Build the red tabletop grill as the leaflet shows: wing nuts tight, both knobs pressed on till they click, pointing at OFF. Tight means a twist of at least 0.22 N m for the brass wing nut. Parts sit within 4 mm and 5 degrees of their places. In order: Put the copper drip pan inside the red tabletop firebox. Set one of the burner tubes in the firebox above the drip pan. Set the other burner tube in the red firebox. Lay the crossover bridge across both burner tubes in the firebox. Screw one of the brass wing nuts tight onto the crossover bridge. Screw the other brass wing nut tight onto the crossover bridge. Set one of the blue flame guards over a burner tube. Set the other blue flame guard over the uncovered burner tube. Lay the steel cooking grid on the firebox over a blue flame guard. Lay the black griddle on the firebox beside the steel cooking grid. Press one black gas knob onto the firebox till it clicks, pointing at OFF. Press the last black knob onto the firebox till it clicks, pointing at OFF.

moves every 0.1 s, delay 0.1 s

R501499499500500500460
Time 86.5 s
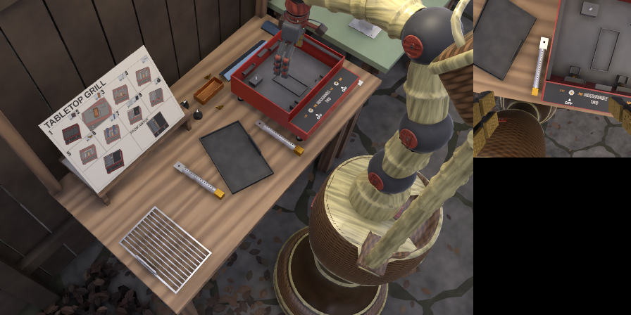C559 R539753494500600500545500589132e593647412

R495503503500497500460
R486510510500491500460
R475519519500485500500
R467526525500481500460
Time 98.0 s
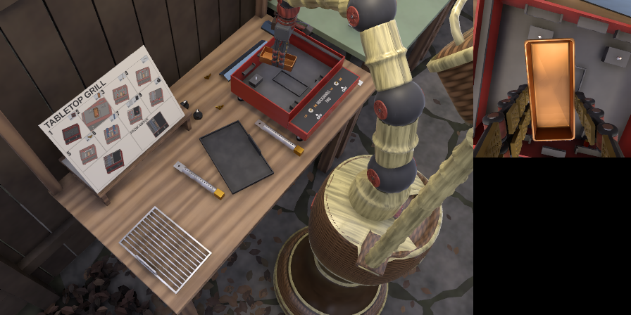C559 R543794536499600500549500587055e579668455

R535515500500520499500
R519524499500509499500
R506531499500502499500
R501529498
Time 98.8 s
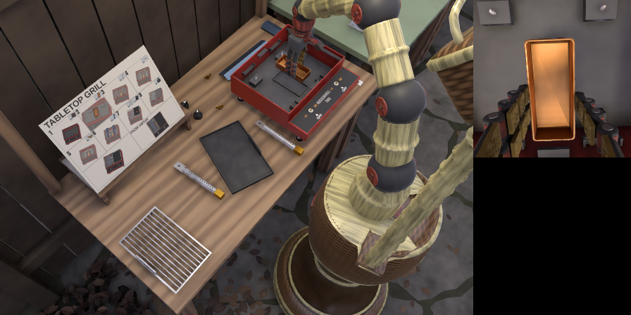C559 R553809536500600500565500576055e581673460

hold
hold
hold
R500498499
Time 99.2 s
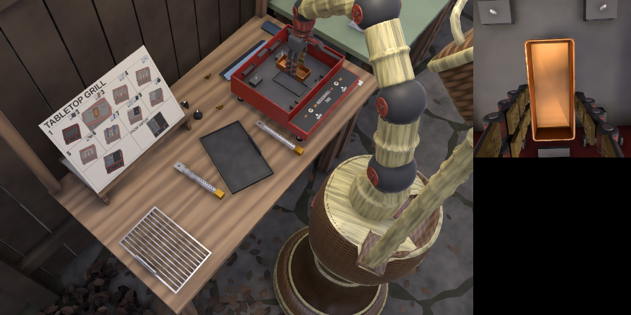C559 R553809536500600500565500576055e581673460

R500498499
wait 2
R500506499
R500515498499500499500
R501525497498500498500
R500527498498500497500
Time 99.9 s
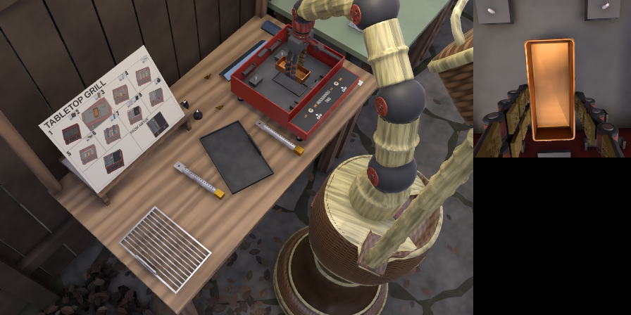C559 R552813536501600499564500576055e579676463

R501523498
R501515498499500499500
R501510499
R501510498
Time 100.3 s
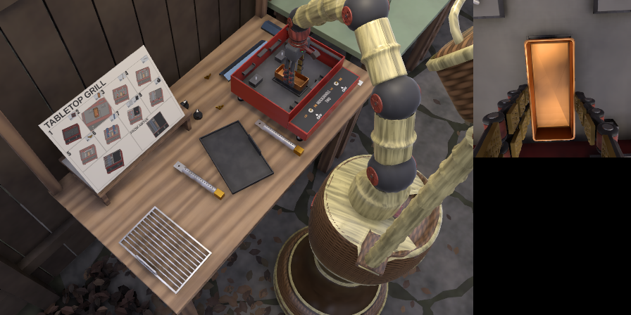C559 R552822536504600496565500576055e577681468

R499507500
R498502501501500500500
R498501501502500501500
R500502498502500502500
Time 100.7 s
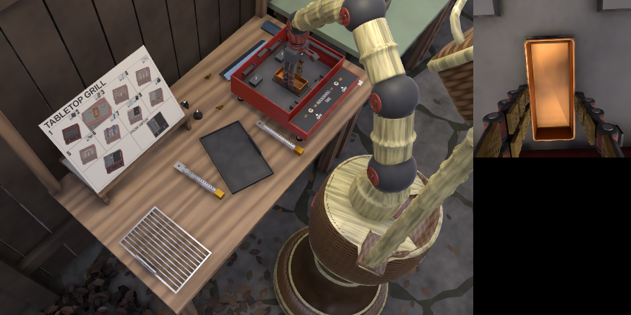C559 R552825536504600497565500576055e576682469

R501503498502500503500
R502503498502500502500
hold
hold
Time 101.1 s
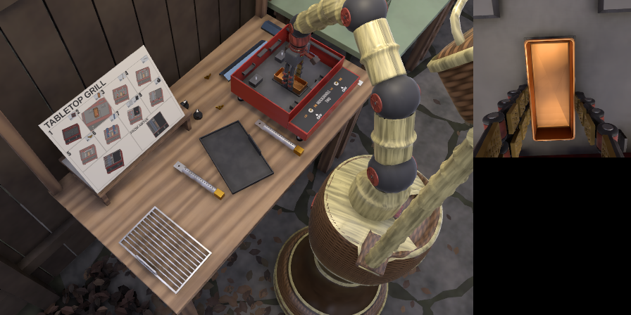C559 R552827536501600500565500576055e578682468

hold
hold
R500499499500500500515
hold
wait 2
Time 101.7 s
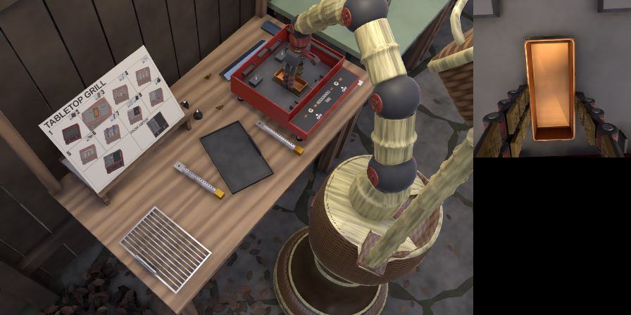C559 R552827536501600500565500576056e577682468

hold
hold
hold
hold
R500489499
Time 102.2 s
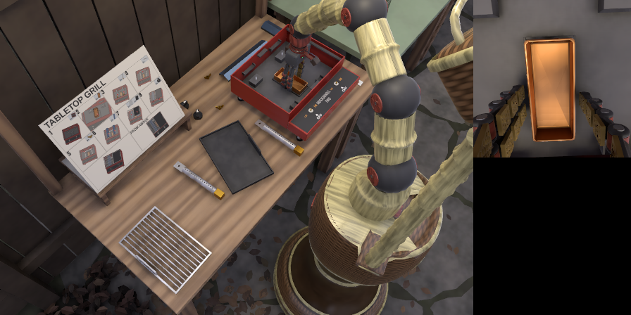C559 R552828536501600500565500576070e577682468

R500474499
R500459499
R501451497
R501452498500500501500
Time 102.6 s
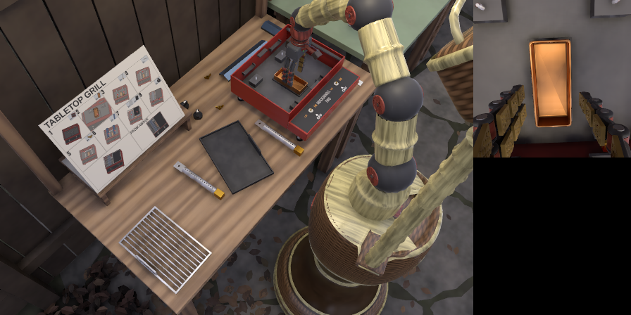C559 R552817536501600500565500576070e579678464

R501456499
R501469499
R500484499
hold
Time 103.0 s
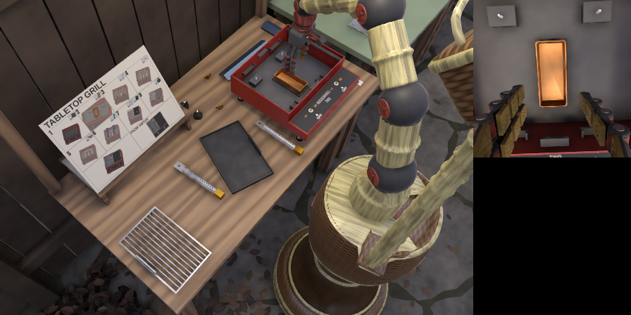C559 R552802536500600500565500576070e582670457

hold
hold
hold
hold
